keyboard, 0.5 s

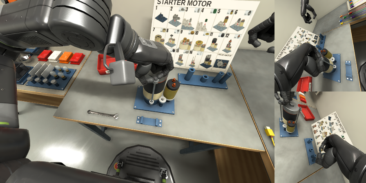R 345 204 265, 0 100 0, -63 0 78, 8, tips 17 30 106, 18 64 108, 6 43 74, -10 41 66, -21 39 60. L 46 251 203, 11 99 4, -92 12 -37, 3, tips 19 -33 107, 18 -58 107, 6 -43 70, -10 -40 62, -21 -39 56. Base. Camera 1266, -2 84 54, 100 3 0

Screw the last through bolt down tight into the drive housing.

L> d3 f1 s3 e52 x3 index 0 1 0 middle 0 0 -3 ring 0 0 -3 little -1 -1 -3
